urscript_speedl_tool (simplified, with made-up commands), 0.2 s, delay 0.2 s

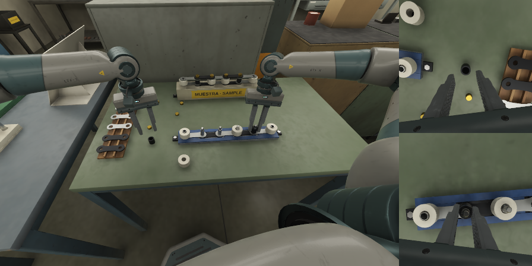R 240 492 457, -3 97 -24, -99 0 16, 25. L -206 449 412, 0 100 0, -93 0 -36, 44. Camera 534, 0 75 66, 100 0 0

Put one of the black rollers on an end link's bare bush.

right: speedl(in_tool([0.000, 0.000, 0.000, 0.00, 0.00, 0.00]), a=5)
right: rq_move(184)
left: speedl(in_tool([0.000, 0.000, 0.000, 0.00, 0.00, 0.00]), a=5)
left: rq_move(168)
